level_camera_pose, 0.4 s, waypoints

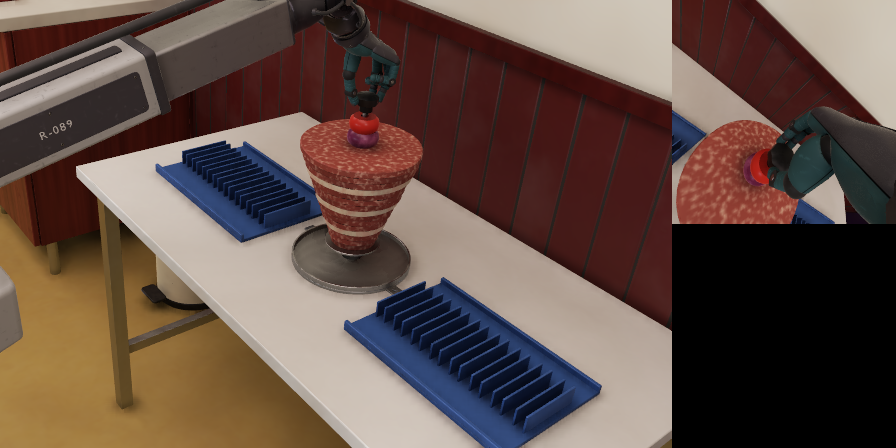R 93 534 1336, 0 100 0, 78 0 63, 34, tips 16 24 122, 24 72 123, 7 75 123, -8 31 76, -18 32 68. Base. Camera 886, 4 52 86, 100 -7 0
R523634584500600500578500563034t500500500i500500500m500500500r500500500l500500500 B500500500

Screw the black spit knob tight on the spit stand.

R523633584500600500597500475019t503527490i498485497m499481494r500499495l502498494
